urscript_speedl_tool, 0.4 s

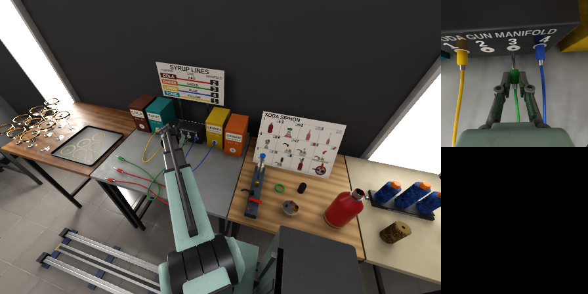R -225 799 843, 18 83 53, 95 0 -32, 17. Base. Head -73 45. Camera 857, 0 71 71, 100 0 0

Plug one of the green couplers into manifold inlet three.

speedl(in_tool([0.022, -0.001, 0.012, -0.03, -0.03, 0.04]), a=5)
rq_move(255)
set_base([0.000, 0.000, 0.000])
set_head([0.00, 0.00])
